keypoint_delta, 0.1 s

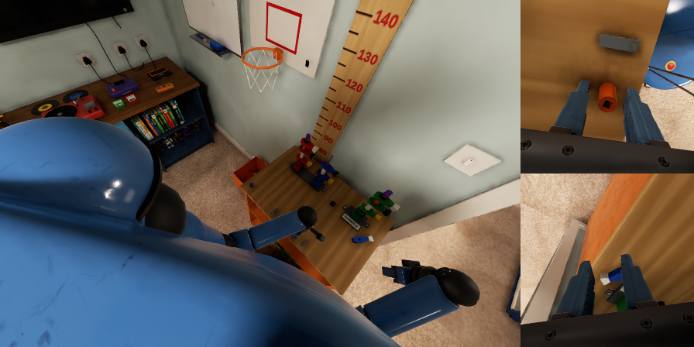R 472 720 33, 2 98 17, -99 0 11, 34. L 170 849 206, 0 100 0, -76 0 -65, 42. Base. Camera 1593, 0 85 53, 100 0 0

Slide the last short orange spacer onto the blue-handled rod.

R500500500 L500500500530500526470500474 B500500500
